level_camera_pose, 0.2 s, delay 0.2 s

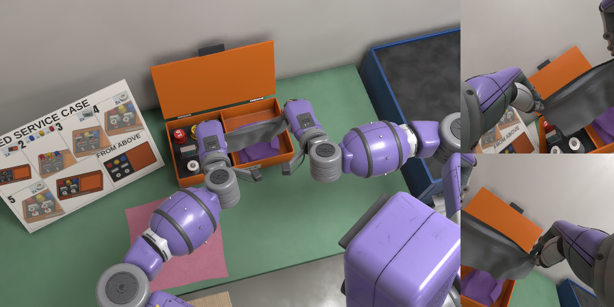R 118 1064 582, -12 87 47, -23 -49 84, 0, tips 14 37 125, 24 50 126, 6 51 126, -10 43 56. L -71 1065 535, -12 87 48, 21 49 -85, 0, tips 14 -36 126, 20 -48 125, 4 -50 126, -12 -47 122. Base. Camera 1300, -2 91 41, 100 3 0
R529766395488587547477451584000t500500500i500500500m500500500r500500500 L482766384488587548521549415000t500500500i500500500m500500500r500500500 B500500500

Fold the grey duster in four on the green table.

R527773402487587548477451584000t502520493i498493497m500492496 L480773389488587549521550416000t502476492i500507497m500506497
